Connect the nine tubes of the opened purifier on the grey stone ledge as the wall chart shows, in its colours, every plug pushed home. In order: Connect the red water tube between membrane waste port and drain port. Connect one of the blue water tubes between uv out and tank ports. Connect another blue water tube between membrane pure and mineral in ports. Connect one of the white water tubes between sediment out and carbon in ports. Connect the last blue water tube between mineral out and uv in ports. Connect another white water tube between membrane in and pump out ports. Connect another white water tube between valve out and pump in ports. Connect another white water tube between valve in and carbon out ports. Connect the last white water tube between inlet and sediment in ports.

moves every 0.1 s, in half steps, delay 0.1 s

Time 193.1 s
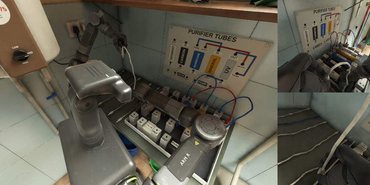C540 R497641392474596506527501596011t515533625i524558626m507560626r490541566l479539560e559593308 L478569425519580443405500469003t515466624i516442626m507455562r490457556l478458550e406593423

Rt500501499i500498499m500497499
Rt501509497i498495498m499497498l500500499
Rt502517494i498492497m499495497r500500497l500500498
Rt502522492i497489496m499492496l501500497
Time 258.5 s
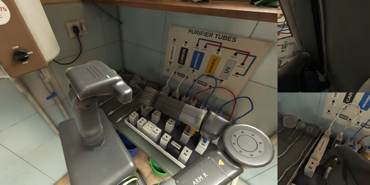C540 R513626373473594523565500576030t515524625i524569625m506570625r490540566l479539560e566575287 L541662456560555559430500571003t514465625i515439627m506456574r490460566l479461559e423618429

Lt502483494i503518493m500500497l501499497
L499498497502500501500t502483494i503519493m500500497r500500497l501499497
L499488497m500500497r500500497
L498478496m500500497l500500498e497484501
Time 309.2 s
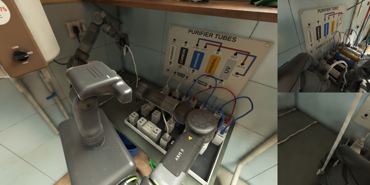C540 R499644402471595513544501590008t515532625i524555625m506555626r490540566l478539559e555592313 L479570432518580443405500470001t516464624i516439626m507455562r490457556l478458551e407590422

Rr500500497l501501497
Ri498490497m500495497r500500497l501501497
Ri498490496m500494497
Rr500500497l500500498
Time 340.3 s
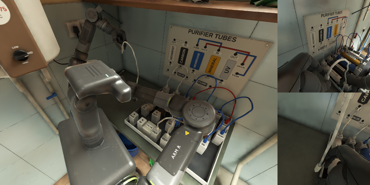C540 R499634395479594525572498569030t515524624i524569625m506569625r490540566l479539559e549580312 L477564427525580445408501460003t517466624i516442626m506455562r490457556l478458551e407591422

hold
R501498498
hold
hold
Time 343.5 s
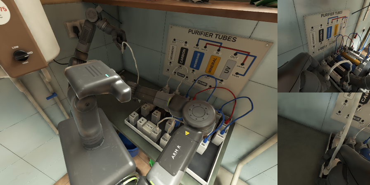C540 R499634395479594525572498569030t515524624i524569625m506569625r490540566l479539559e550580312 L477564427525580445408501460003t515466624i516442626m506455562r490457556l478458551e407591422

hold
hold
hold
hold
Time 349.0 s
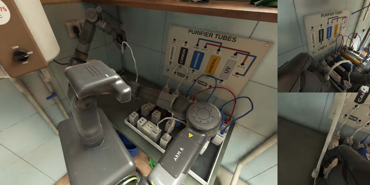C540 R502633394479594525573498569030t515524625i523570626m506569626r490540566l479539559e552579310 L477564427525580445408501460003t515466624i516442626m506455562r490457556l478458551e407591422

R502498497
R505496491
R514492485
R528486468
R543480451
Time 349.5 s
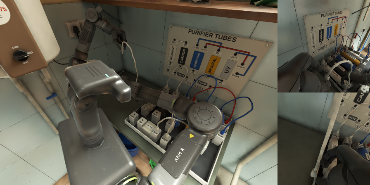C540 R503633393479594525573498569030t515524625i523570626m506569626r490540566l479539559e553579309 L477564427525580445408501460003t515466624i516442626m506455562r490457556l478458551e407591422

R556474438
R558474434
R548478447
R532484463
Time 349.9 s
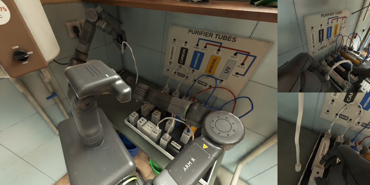C540 R513629383479594526573498568030t515524625i523570626m506569626r490540566l479539559e561577297 L478564427525580445408501460003t515466624i516442626m506455562r490457556l478458551e407591422

R516490481
hold
hold
hold
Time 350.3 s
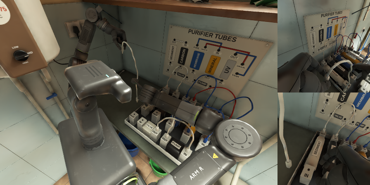C540 R517627378479594525573498569030t515524625i523570626m506569626r490540566l479539559e564577292 L477564427525580445408501460003t515466624i516442626m506455562r490457556l478458551e407591422

hold
hold
hold
hold
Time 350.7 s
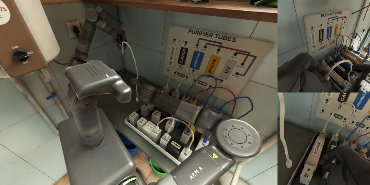C540 R517627378479594525573498569030t515524625i523570626m506569626r490540566l479539559e564577292 L477564427525580445408501460003t516466624i516442626m506455562r490457556l478458551e407591422

hold
hold
hold
hold
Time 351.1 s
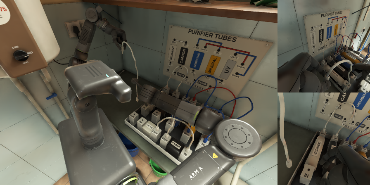C540 R517627379479594525573498569030t515524625i523570626m506569626r490540566l479539559e564577292 L477564427525580445408501460003t516466624i516442626m506455562r490457556l478458551e407591422

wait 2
R490504506
R475512515501502503500
R455520532501504505500
R445524542501506505500
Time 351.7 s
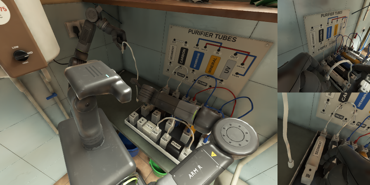C540 R515628380479594525573498568030t515524625i523570626m506569626r490540566l479539559e563577294 L478564427525580445408501460003t516466624i516442626m506455562r490457556l478458551e407591422

R442522547502506504500
R448516544502504504500
R459508538
R470504531
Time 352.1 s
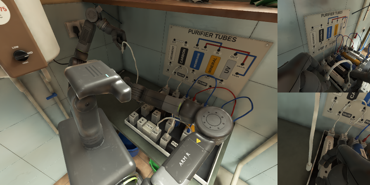C540 R504632389477593527575500566030t515524625i523570626m506569626r490540566l479539559e556579306 L477564427525580445409501460003t516466624i516442626m506455562r490457556l478458551e407591422

R479500523
R486500515
R491498507
hold
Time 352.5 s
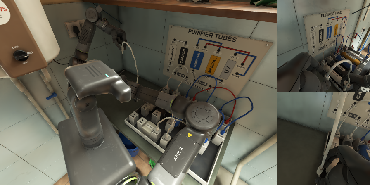C540 R500633394476593527575500566030t515524625i523570626m506569626r490540566l479539559e551580311 L477564427525580445408501460003t516466624i516442626m506455562r490457556l478458551e407591422

hold
hold
R501498498
hold
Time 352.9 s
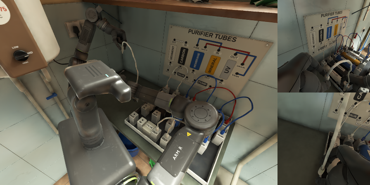C540 R499633394476593527575500566030t515524625i523570626m506569626r490540566l479539559e551580311 L477564427525580445408501460003t516466624i516442626m506455562r490457556l478458551e407591422

hold
hold
hold
hold
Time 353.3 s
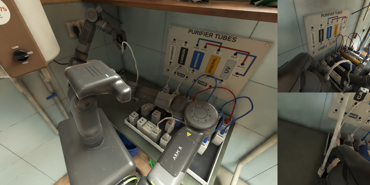C540 R499633395476593527575500566030t515524625i523570626m506569626r490540566l479539559e551580311 L477564427525580445408501460003t516466624i516442626m506455562r490457556l478458551e407591422

hold
R501498498
R503496499t500505500i500496500m500496500
Rt500507500i500494500m500494500
Ri500494500
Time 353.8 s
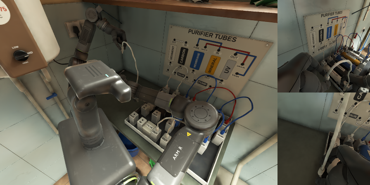C540 R499633395476593527575500566028t515525625i523569626m506568626r490540566l479539559e551580311 L477564427525580445408501460003t516466624i516442626m506455562r490457556l478458551e407591422

Rt500506500i500494500m500494500
Rt500505500i500494500m500494500
Rt500505500i500494500m500494500
Rt500506500i500494500m500494500 Lt500485495i503515495
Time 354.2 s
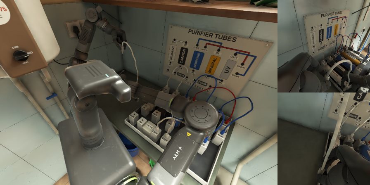C540 R499633395476593527575500566013t515533625i523561626m506560626r490540566l479539559e551580311 L477564427525580445408501460003t516466624i516442626m506455562r490457556l478458551e407591422

Rt500501499i500497499m500496499
Rt501509497i499496498m500496498l500501499
Rt502516494i499493497m500494496r500500497l501501498
Rt502522492i498491497m499492496l501501497
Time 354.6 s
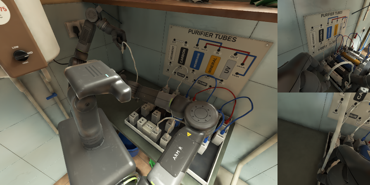C540 R500633395476593527575500566008t515534625i523558625m506557626r490540566l478539559e551580311 L477564427525580445408501460002t515466624i517442626m506455562r490457556l478458551e407591422

Rt502520493r500500497
Rm499491495r500500497l500500498
Rt502518494i498490496m500490495r500500497l500500498
Rt501512496i499493497m500493496l500500498
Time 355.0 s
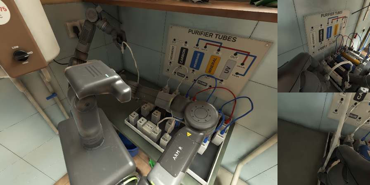C540 R500633395476593527575500566006t515537624i523558626m505558626r490540562l479540556e551580311 L477564427525580445408501460002t514466624i517442626m506455562r490457556l478458551e407591422

Rr500500497l500501498 Lt502485495
Rl500501498
Rr500501497l500501498
hold
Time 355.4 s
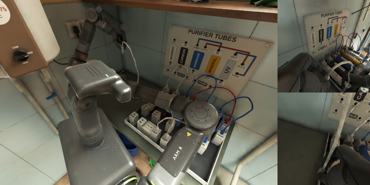C540 R500633395476593527575500566006t515536624i524558625m506558625r490540558l478541553e551580311 L477564427525580445408501460002t515466624i517442626m506455562r490457556l478458551e407591422

Rl500501498
Rr499501499
Lt503486495
hold
Rr500502499
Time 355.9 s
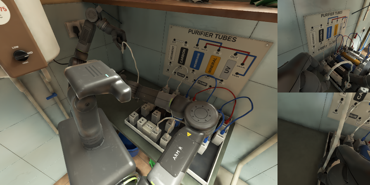C540 R499633395476593527575500566006t515536624i524558625m506558625r490542557l478542551e551580311 L477564427525580445408501460002t515466624i517441626m506455562r490457556l478458551e407591422

hold
hold
hold
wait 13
R502490497501496498500 L512498491502502501500
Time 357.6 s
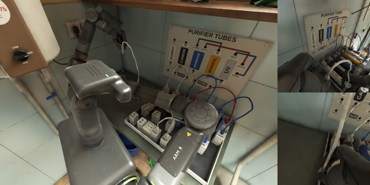C540 R500633395476593527575500566006t515536624i524558625m506558625r490543556l478542551e551580311 L477564427525580445408501460002t516466624i517441626m506455562r490457556l478458551e407591422

R506478494501492498500 L526498483502506501500
R512458491501486498500 L545502464503514499500
R518442490501480498500 L555510447503520499500
R522426487501474498500 L560524424503524499500
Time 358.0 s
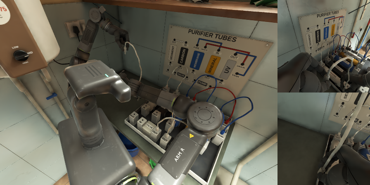C540 R501628394475593526571499570006t515536624i524558625m506558625r490543556l478542551e552579309 L483564423522580444406501465002t516466624i517441626m506455562r490457556l478458551e409590423

R525422485501472498500 L556536410503526499500e505506503
R532420482502472497500e524482456 L550548401501528498500
R536424479502472497500 L544554398501528498500t503483494i502518493m500500501
R544430477502470497500 L542562399501528498500t504480492i503521491
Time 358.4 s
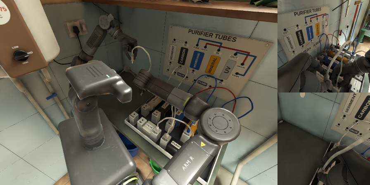C540 R506614391473594522557497582006t515536624i524558625m506558625r490543556l478542551e557576301 L493572407512581443402502482002t516466624i517441626m506455562r490457556l478458551e411590424

R550442474502470497500 L538566402503528499500t503477491i503524489
R560458470502470497500 L536570405504528498500t503474489i502527487
R565476469501472498500 L532574407504528498500t504471487i499530485
R565500469499472497500 L529580412503526499500t506470486i502530484
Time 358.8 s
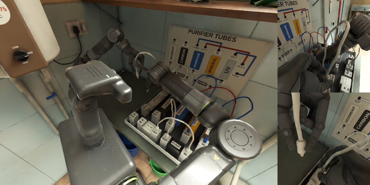C540 R517604386471594517538495592006t515536624i524558625m506558625r490543556l478542551e566578290 L501587387501583444400503503002t515466624i517443626m506455563r490457556l478458551e414594425

R562522470500470496500 L527586416503528499500i504529485e518506506
R554542472500470496500 L526592422503528499500
R543556475502470497500 L523596430504528498500
R528570480502472497500i498492497m500492496 L520602440503526499500
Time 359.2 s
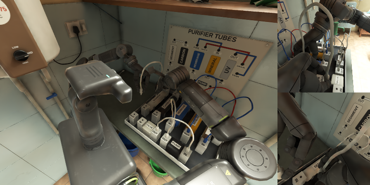C540 R527609381470595512522494597006t515536624i524558625m506558625r490543556l478542551e571586284 L505602374492584446402503519002t518465624i517443626m506455563r490457556l478458551e417595426

R519576484502472497500i498493498 L516606449503526499500
R508576486500472496500t502512496 L513604459501526498500
R502568489501476498500i499493498 L510594468502524497500t502473488i504527487e528522508
R497550493501482498500 L504572477503518499500t503470486i505529485
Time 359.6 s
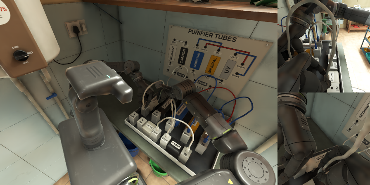C540 R531623379471595508504493600007t515536624i523558626m506558625r490543556l478542551e576598281 L508622365483584449407503536002t518465624i517443626m506455563r490457556l478458551e423599429

R499534495501488498500t502513496m500493497 L502550485503512499500
R499516495 L501524491t502473488i505526488
Lt500481493i503518493m500500499
Lt499486495i502513495
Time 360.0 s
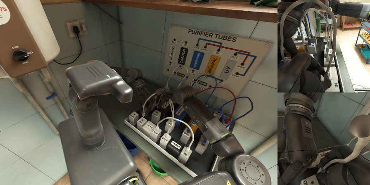C540 R530630378471595506497493600006t515536624i524557625m506558625r490543556l478542551e577604280 L508631363480585451410503543002t519466624i516443626m506455563r490457556l478458551e426602429

hold
hold
hold
hold
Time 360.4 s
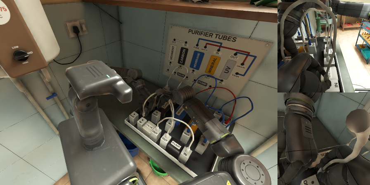C540 R530630378471595506497493600006t515536624i524557625m506558626r490543556l478542551e577604280 L508631363480585451409503542002t518466624i516442626m506455562r490457556l478458551e426602429

hold
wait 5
Lt499486495i503515495
hold
hold
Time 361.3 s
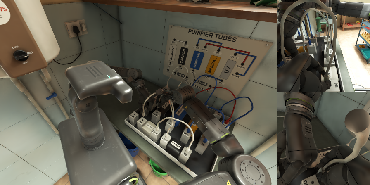C540 R530630378471595506497493600006t515536624i524557625m506558626r490543556l478542551e577604280 L508631363480585451409503542003t517466624i516442626m506455562r490457556l478458551e426602429

hold
hold
hold
hold
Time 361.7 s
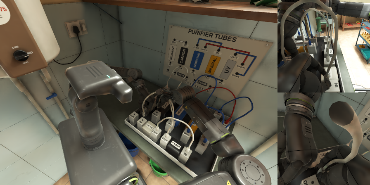C540 R530630378471595506497493600006t515536624i524557625m506558626r490543556l478542551e577604280 L508631363480585451409503542003t516466624i517442626m506455562r490457556l478458551e426602429

hold
hold
hold
hold
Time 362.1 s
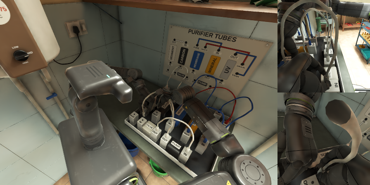C540 R530630378471595506497493600006t515536624i524557625m506558626r490543556l478542551e577604280 L508631363480585451409503542003t516466624i517442626m506455562r490457556l478458551e426602429

hold
hold
hold
hold
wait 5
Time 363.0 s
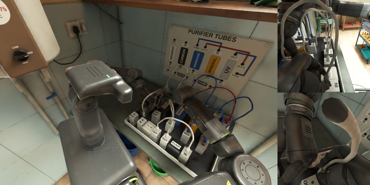C540 R530630378471595506497493600006t515536624i524557625m506558626r490543556l478542551e577604280 L508631363480585451409503542003t516466624i517442626m506455562r490457556l478458551e426602429

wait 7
Lt502485496
hold
hold
hold
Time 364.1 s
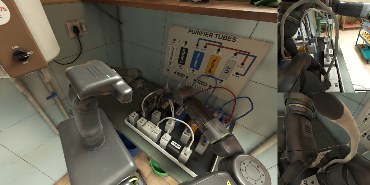C540 R530630378471595506497493600006t515536624i524557625m506558626r490543556l478542551e577604280 L508631363480585451409503542003t516466624i517442626m506455562r490457556l478458551e426602429

hold
hold
hold
hold
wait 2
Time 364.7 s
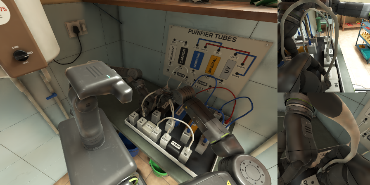C540 R530630378471595506497493600006t515536624i524557625m506558626r490543556l478542551e577604280 L508631363480585451409503542003t516466625i517442626m506455562r490457556l478458551e426602429

hold
R496502491499498497500 L497506493495500501500t503485495i501514495
R492508481498500496500 L494514490489500503500
R490514473497500493500 L494518487488500504500
R490514473 L493516489492500502500
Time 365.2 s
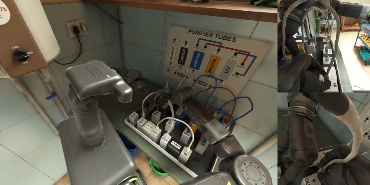C540 R530631376472596505496494600006t515536624i524557625m506558626r490543556l478542551e577604280 L508633362479583448409504542003t517466625i516442626m506455562r490457556l478458551e426603429

R492514481498500496500 L495514492495500501500
R496514491 L498514496
R498514496 L499514497t500485494m500500501
R499514497 L501514498
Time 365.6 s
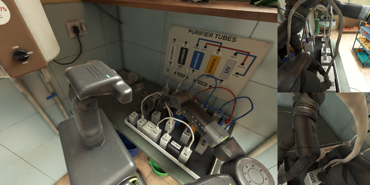C540 R529634374474597504496495600006t515536624i524557625m506558626r490543556l478542551e577604278 L507636361478580445409504542003t518466625i516442626m506455562r490457556l478458551e425605430

R499512497 L499512497
R500512496 L499510497t500484494i503516494
Rt502515495i499492498m500492497 L499508497t499481493i503519493
Rt502517494i498491497m500491496 Lt500478492i504522491
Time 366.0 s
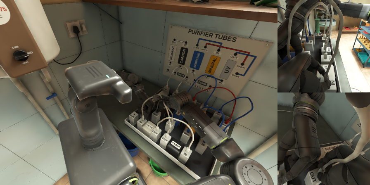C540 R529636373474597504496495600006t515536624i524557625m506558625r490543556l478542551e577605278 L507638361479581445409505542002t518466624i516442626m506455563r490457556l478458551e425606430

Rt502519493i498490496m500490495 Lt500475490i505525489
Lt500472488i505527487
Lt501470486i506530485
R499504497t503526489i497487495m498486493 L499504497t501471487i506529486
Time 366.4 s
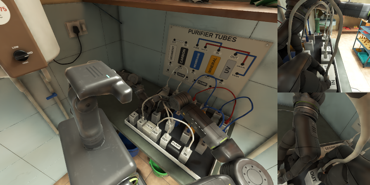C540 R529637373474597504496495600006t515536624i524556625m507558626r490543556l478542551e577605278 L507638361479580445409505542002t518465624i516442626m506455563r490457556l478458551e425607430

R498508499t504528488m498485493 L499508497
R499512497 L499514497t500472487
R499516497t504527488i497487494 L499516497
R499522497 L500520500
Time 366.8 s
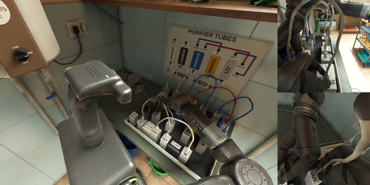C540 R529637373474597504497495600004t514538624i524556625m505558626r490543556l478542551e577606278 L507639361479580444409505542001t518465624i516442626m506455563r490457556l478458551e425607430

R499524497 L500524500t499473488i506528487
R499528497 L500528500t500474489i506529486
R500532500 L501526498
R500526500 L500526500
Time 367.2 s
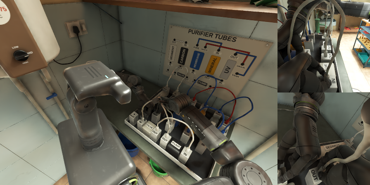C540 R529639373475597505497494600003t514539623i525556625m505558626r490543556l478542551e578607277 L507640361479580444409505542001t520465624i516443626m506455563r490457556l478458551e425608430

hold
hold
hold
R499516502e500498504 L501514498
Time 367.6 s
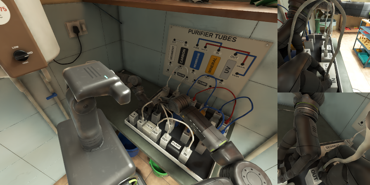C540 R529639373475597506497493600003t515539623i525556625m505558626r490543556l478542551e578607277 L507641361479580444409506542001t521465624i516443626m506455563r490457556l478458551e425608430

R499508502e499492502 L501506498e503494502
R499502502 L501500498
R499496502t504525489i496487495 L499498497t498480493i504522491
Rt503516493i497493497m501491494r500499502l500499501 L498498499t499493498i501508498
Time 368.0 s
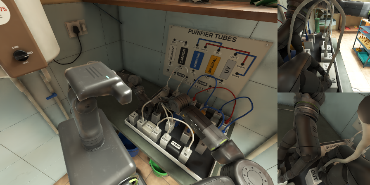C540 R529639373474597504496495600003t515539623i525556625m504558626r490543556l478542551e578606277 L507640361479580445409505542002t520466624i516443626m506455563r490457556l478458551e425607430

Rt501499499i499503500m501502498r500498505l501499503 Lt501500500i500499500
Rt501488501i499511500m502511499r500496507l501497506 Lt501501500
R498496499t501486501i499513500m501512500r500498507l501498507 Lt501501499i500499499
Rt501486501i499511500m501510501 Lt500502499i499498499
